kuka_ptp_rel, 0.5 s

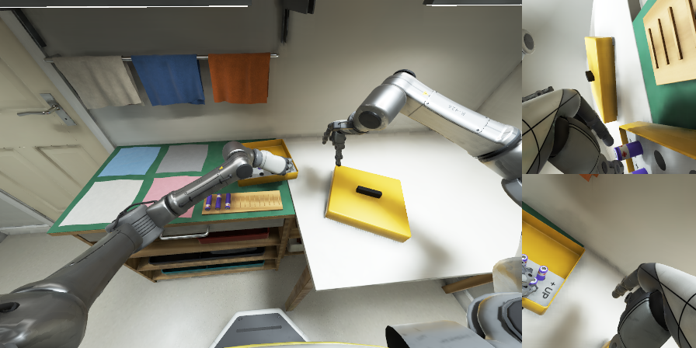R joints 53 70 -36 109 -118 79 -134, 612 -285 177, 0 0 -100, 100 0 0, 74, tips 9 -10 133, 17 112 134, 7 47 80, -11 44 71. L joints 47 22 -48 102 62 -44 -80, 657 -135 79, 70 -48 -53, 57 82 0, 11, tips 15 -32 134, 16 -71 136, 7 -47 80, -11 -44 71. Torso joints 663. Base. Head -4 45. Camera 137 -7 563, 70 -4 -71, -6 -100 0

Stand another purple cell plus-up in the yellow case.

R: PTP_REL {A1 -0.07, A2 0.00, A3 -0.01, A4 -0.01, A5 -0.03, A6 -0.07, A7 -0.01}
R: GRIP(73.5)
L: PTP_REL {A1 -6.97, A2 3.67, A3 3.28, A4 15.51, A5 -16.80, A6 -9.60, A7 20.23}
L: GRIP(10.4)
